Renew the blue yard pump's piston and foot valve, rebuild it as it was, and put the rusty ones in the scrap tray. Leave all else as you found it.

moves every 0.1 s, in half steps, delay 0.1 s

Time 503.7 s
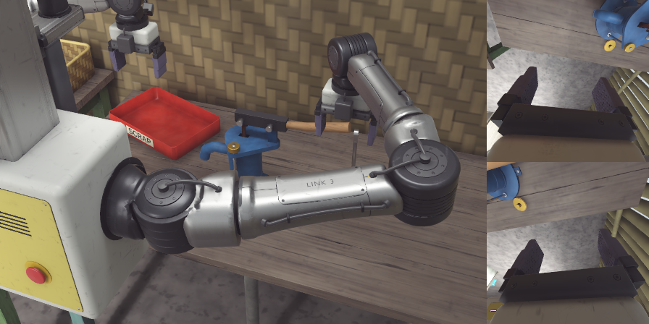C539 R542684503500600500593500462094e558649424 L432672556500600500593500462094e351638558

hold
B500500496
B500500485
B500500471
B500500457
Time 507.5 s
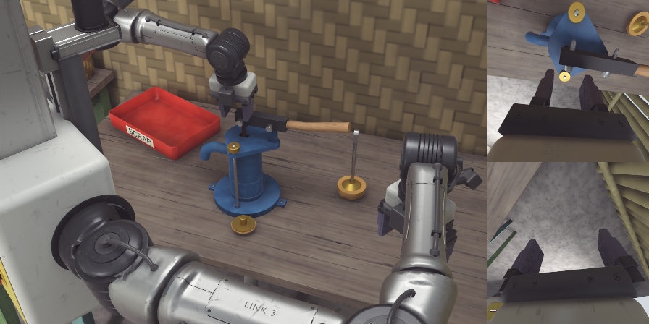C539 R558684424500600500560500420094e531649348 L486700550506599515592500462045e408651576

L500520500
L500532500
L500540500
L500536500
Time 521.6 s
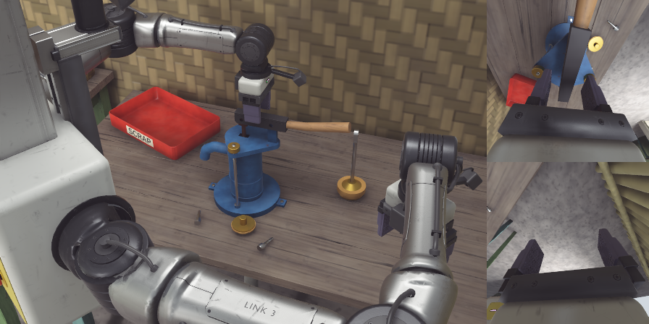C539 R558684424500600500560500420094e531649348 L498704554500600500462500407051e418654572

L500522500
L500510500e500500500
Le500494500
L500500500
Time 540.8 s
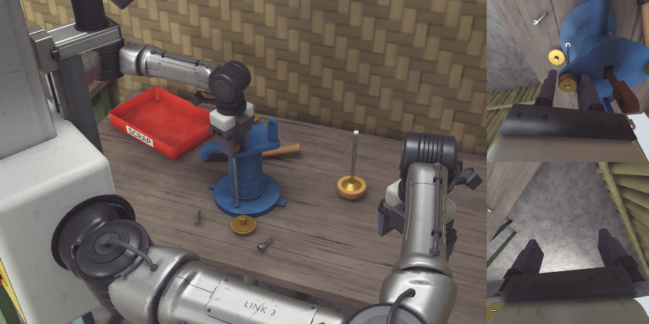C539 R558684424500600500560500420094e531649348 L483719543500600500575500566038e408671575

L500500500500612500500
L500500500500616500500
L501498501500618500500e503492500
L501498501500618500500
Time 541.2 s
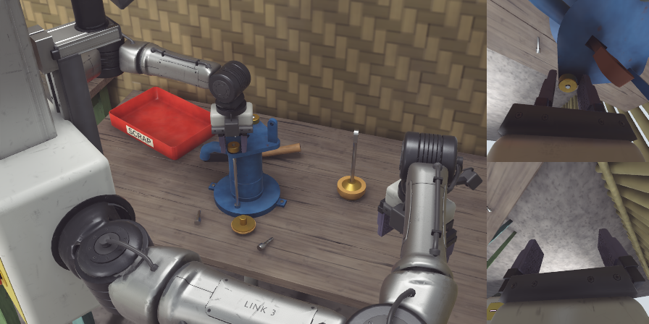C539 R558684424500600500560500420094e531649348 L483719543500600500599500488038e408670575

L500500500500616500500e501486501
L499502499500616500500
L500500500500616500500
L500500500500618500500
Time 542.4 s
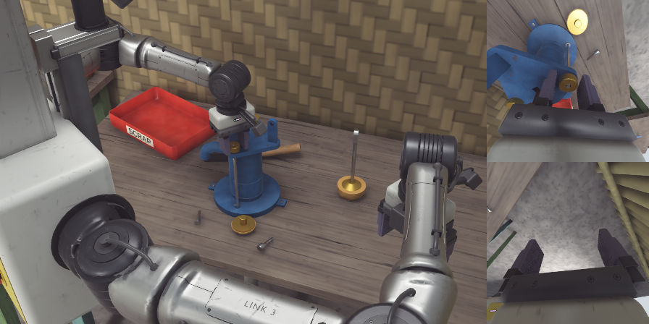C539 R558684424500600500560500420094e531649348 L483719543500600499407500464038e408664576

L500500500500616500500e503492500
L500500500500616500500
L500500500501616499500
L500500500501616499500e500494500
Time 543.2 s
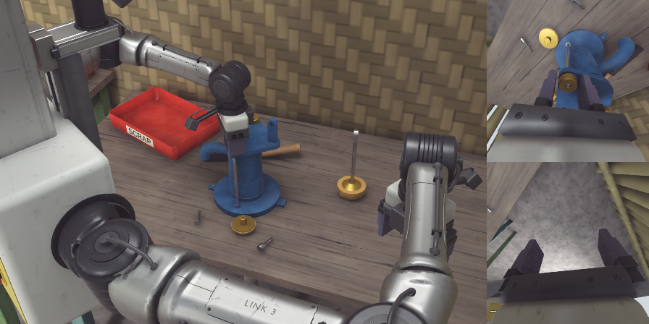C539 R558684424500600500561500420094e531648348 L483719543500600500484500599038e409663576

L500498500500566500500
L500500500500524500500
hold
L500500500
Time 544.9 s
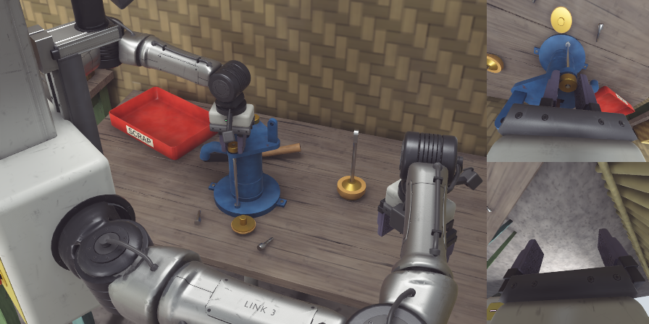C539 R558684424500600500560500420094e531649348 L483719543500600500401500513029e409663576

L500500500500384500500e500502500
L500500500500384500500
L500500500500384500500
L501500501500384500500
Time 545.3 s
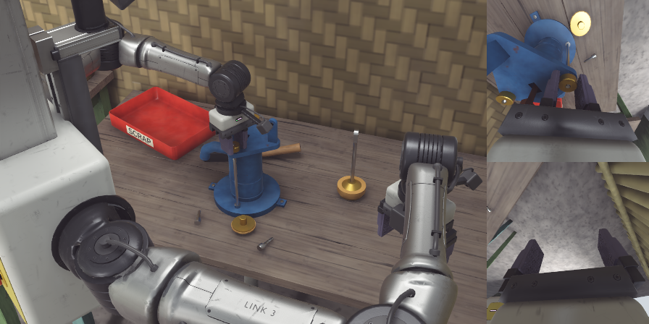C539 R558684424500600500560500420094e531649348 L483719543500600500427500431029e409665576

L501500501500382500500e501506499
L501500501500382500500
L501500501500384500500
L501500501500384500500e500502500
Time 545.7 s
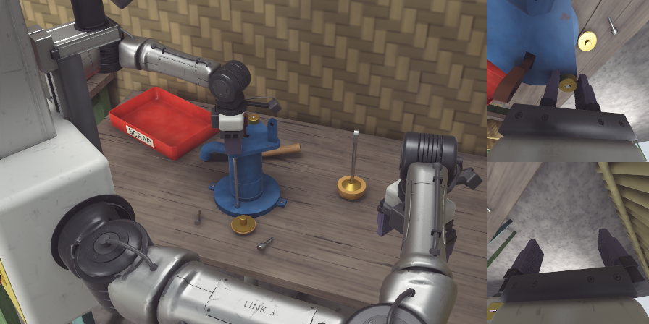C539 R558684424500600500561500420094e531649348 L483719543500600500508500400029e408666576

L501500501500384500500
L500500500500384500500
L500500500501384499500
L500500500500382500500e501506499
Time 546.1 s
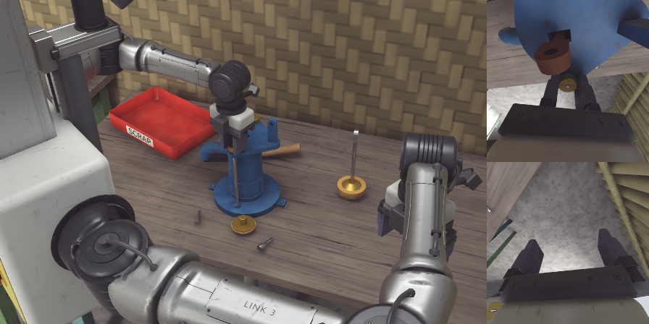C539 R558684424500600500560500420094e531649348 L483719543500600500582500442029e408668576

L500500500500382500500
L500500500500384500500
L500500500500384500500e501508499
L500500500500390500510
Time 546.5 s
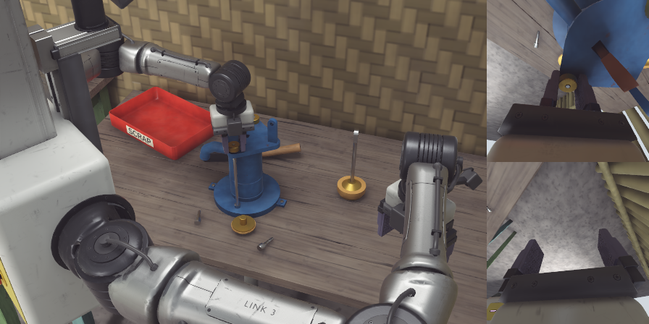C539 R558684424500600500560500420094e531649348 L483719543500600500596500527029e408670575

L500500500500434500509
L500500500500476500500
hold
L500500500500508500500
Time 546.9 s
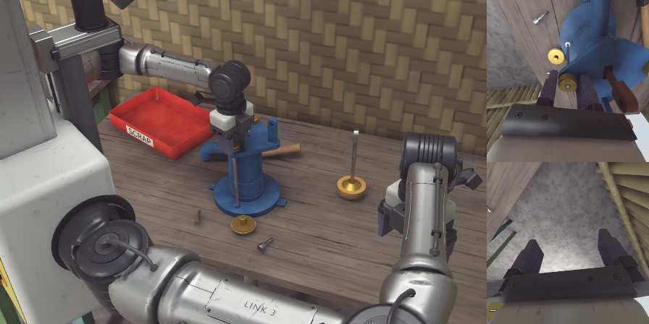C539 R558684424500600500560500420094e531649348 L483719543500600500569500572038e408671575

L500500500500550500500
L500500500500594500500e501488501
L500500500500614500500
L501498501500618500500
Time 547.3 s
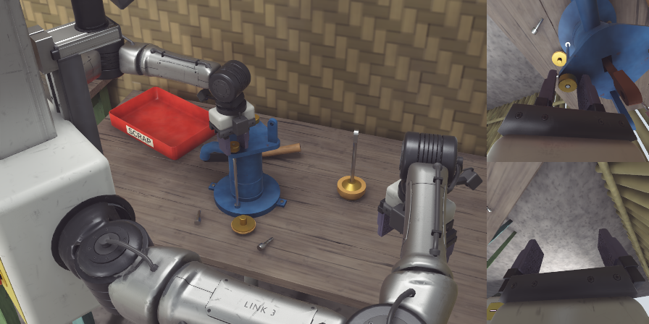C539 R558684424500600500560500420094e531649348 L483719543500600500591500543038e408670575

L501498501500616500500e501486501
L500500500500616500500
L500500500500616500500
L500500500500618500500
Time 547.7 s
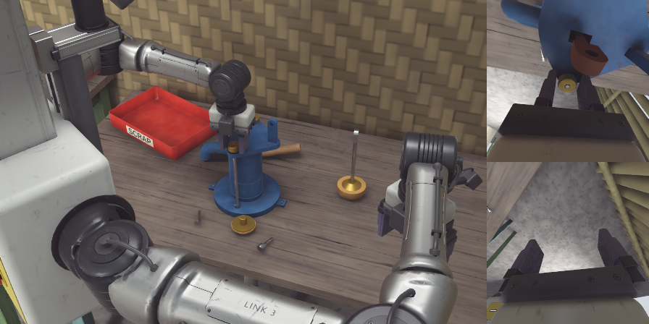C539 R558684424500600500560500420094e531649348 L483719543500600500590500457038e408668576

L500500500500616500500e503490500
L500500500500616500500
L500500500500616500500
L500500500500618500500
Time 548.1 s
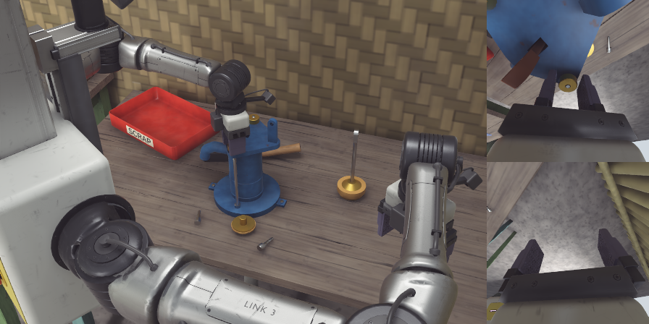C539 R558684424500600500560500420094e531649348 L483719543500600500524500403038e408666576

L500500500500616500500e503490500
L500500500500616500500
L500500500500616500500
L500500497500616500500
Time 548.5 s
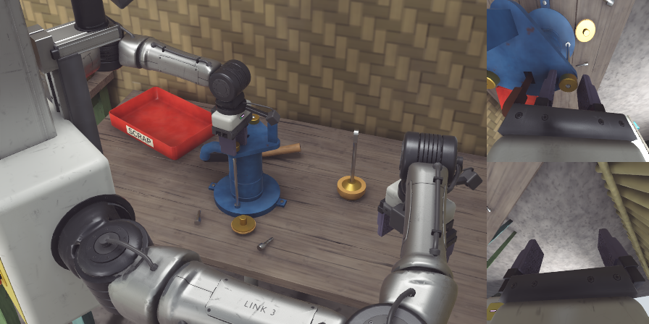C539 R558684424500600500560500420094e531649348 L483719543500600500439500421038e408665576

L500500497500616500500e503492500
L500500500500616500500
L499500501500616500500
L499500501500618500500e499490501
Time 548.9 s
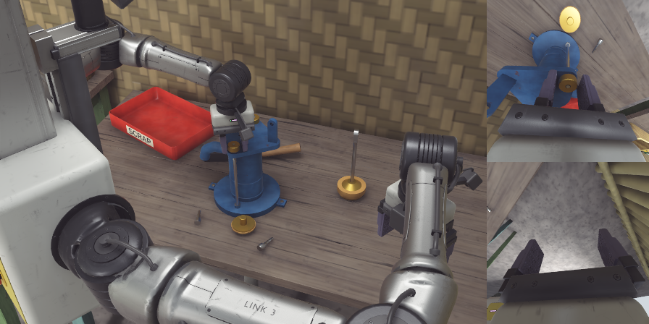C539 R558684424500600500560500420094e531649348 L483719543500600500400500496038e409664576

L500500500500618500500
L500498500500616500500
L500500500500616500500
L500502500500618500500e500494500
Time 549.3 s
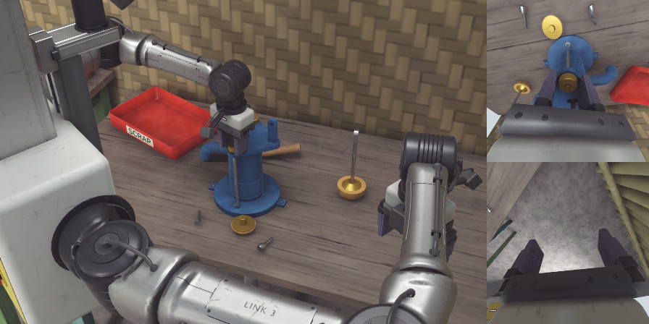C539 R558684424500600500560500420094e531649348 L483719543499600500434500575038e409663576

L500500500500616500500
L500500500500608500481
L500502500500568500500
hold
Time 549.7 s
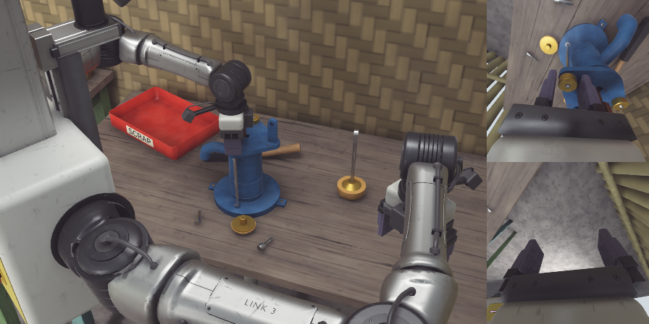C539 R558684424500600500561500420094e531648348 L483719543499600500515500599038e409662576

L500498500499504499500
hold
L500500500500500500500
hold
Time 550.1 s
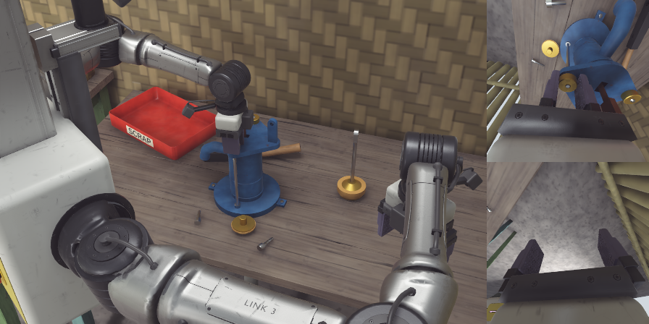C539 R558684424500600500560500420094e531648348 L483719543500600500525500597029e409662576

hold
L500500500500450500500e499492501
L500500500500400500500
L500500500500384500500
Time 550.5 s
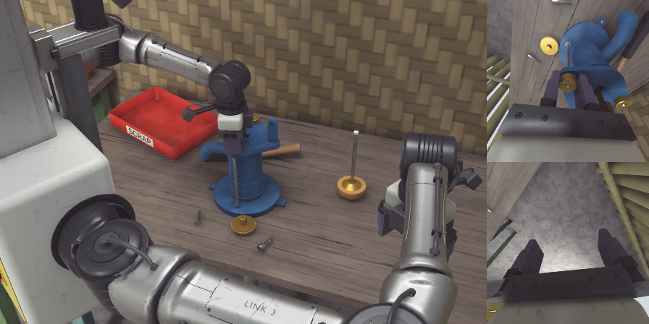C539 R558684424500600500560500420094e531649348 L483719543500600500499500600028e409661576

L500500500500386500500
L500500500500384500500
L500500500500384500500e500500500
L500500500500384500500
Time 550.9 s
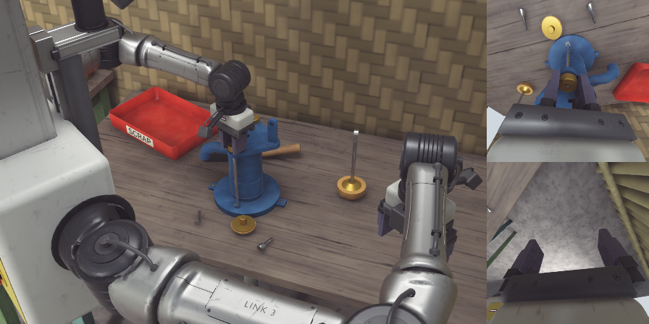C539 R558684424500600500560500420094e531649348 L483719543500600500422500563028e409663576

L501500499500382500500
L501500499500384500500
L501500499500384500500e500502500
L501500499500384500500
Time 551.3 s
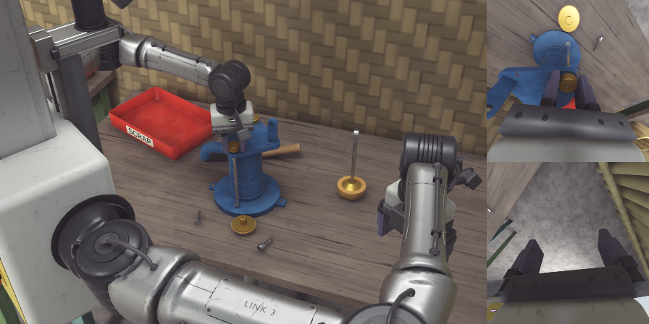C539 R558684424500600500561500420094e531649348 L483719543500600500402500480028e409664576

L501500499500384500500
L501500499500384500500e500502500
L501500501499382499500
L501500501500384500500
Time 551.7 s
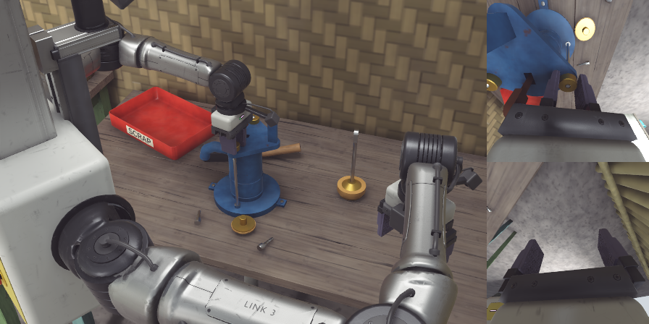C539 R558684424500600500560500420094e531649348 L483719543500600500454500411028e409665576

L501500501500384500500
L501500501500382500500e500502500
L501500501501382499500
L501500501501384499500
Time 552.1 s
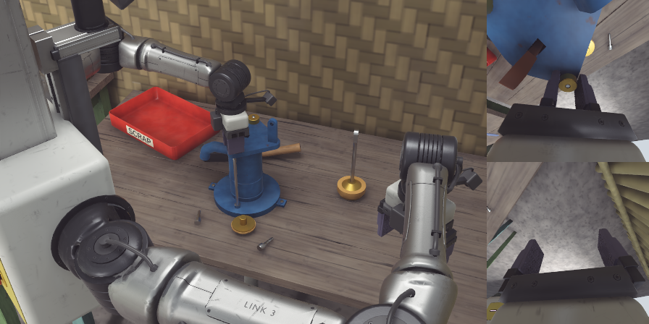C539 R558684424500600500560500420094e531649348 L483719543500600500540500408028e408666576

L501500501500384500500
L501500501500384500500e501508499
L500500500500384500500
L500500500500382500500
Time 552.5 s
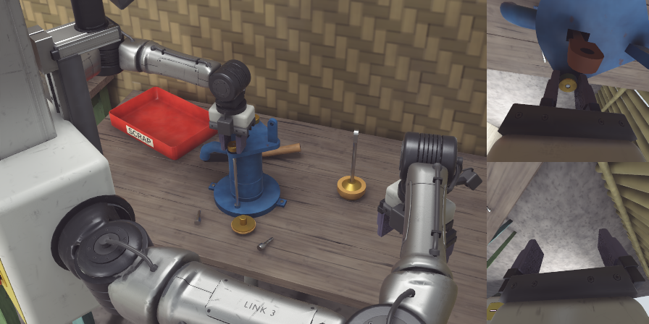C539 R558684424500600500560500420094e531649348 L483719543500600500596500472028e408668576

L500500500500384500500e501506499
L500500500500384500500
L500500500500390500510
L500500500500432500509
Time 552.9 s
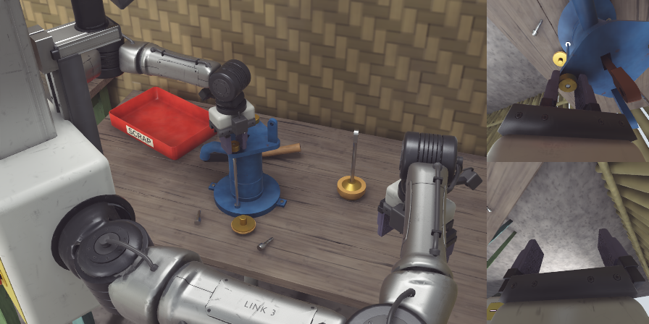C539 R558684424500600500560500420094e531649348 L483719543500600500583500556028e408670575

hold
hold
L500500500500508500500
L500500500500548500500e501488501
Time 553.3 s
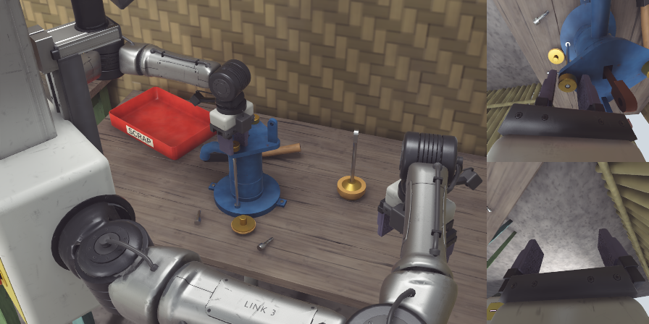C539 R558684424500600500560500420094e531649348 L483719543500600500570500571037e408671575

L500500500500590500500
L499500501500610500500
L500498500500612500500
L501498501500612500500e501486501
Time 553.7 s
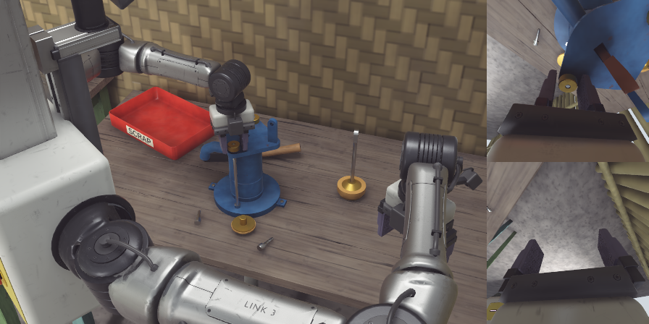C539 R558684424500600500560500420094e531649348 L483719543500600500599500513037e408669575

L501500501500614500500
L500500500500614500500
L499500499500614500500
L500500500500614500500e503490500
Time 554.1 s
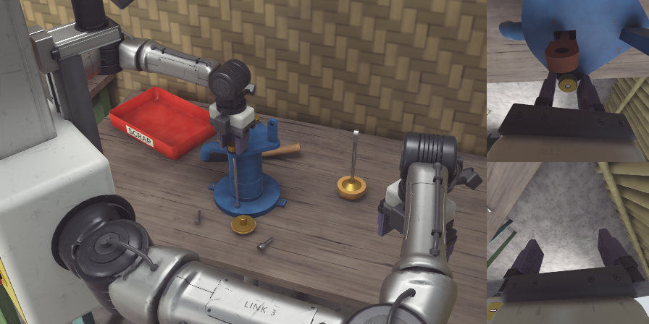C539 R558684424500600500560500420094e531649348 L483719543500600500574500433037e408668576

L501500499500612500500
L501500499500612500500
L500502500500604500482
L500500500500566500500
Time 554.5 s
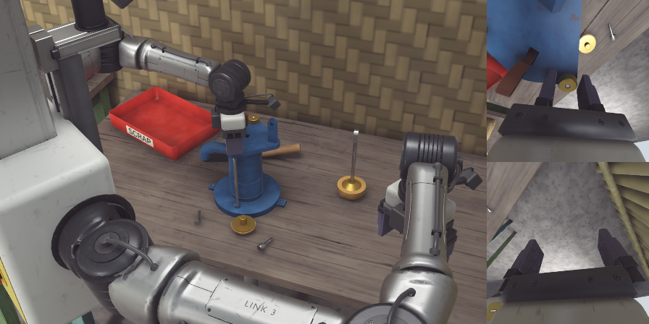C539 R558684424500600500561500420094e531649348 L483719543500600500498500400037e408666576

L500500500500524500500
Le503492500
hold
hold
